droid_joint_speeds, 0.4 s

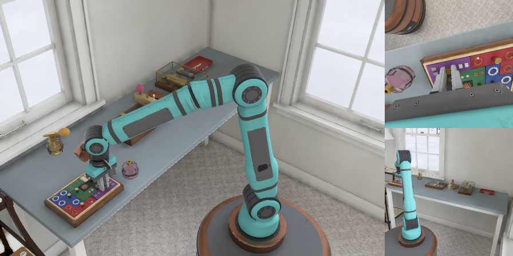R joints -72 7 107 0 66 46, 264 610 817, 0 0 -100, -42 91 0, 13. Base. Camera -862 846 1956, 70 -38 -61, -46 -89 2

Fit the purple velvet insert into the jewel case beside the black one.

[0.00, 0.01, 0.01, 0.00, -0.02, 0.00, 1.00, 0.000, 0.000, 0.000]
